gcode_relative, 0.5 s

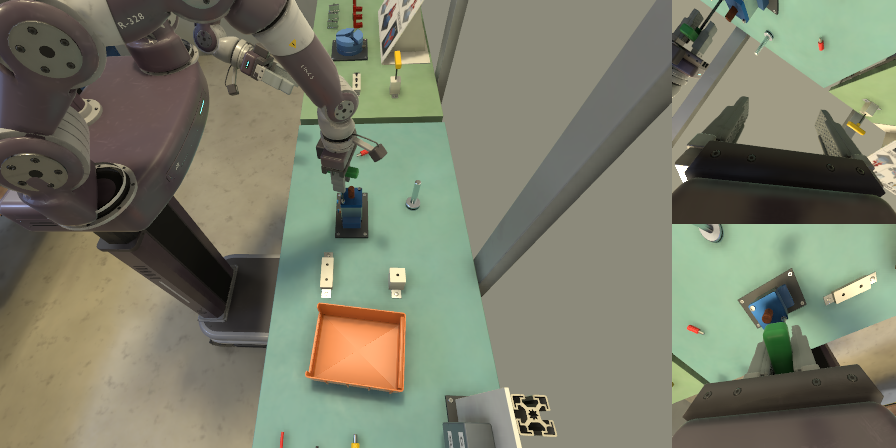R 440 -4 1023, 0 -1 -100, -29 -96 1, 24. L 307 265 1098, 87 -24 -43, 4 91 -42, 94. Base. Camera 479 -482 1602, -7 53 -85, 100 4 -6

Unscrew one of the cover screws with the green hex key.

T1 G91 G1 X0.4 Y-0.1 Z6.5 A0.0 B-0.3 C-10.2 S0.0
T2 G91 G1 X0.0 Y0.1 Z0.0
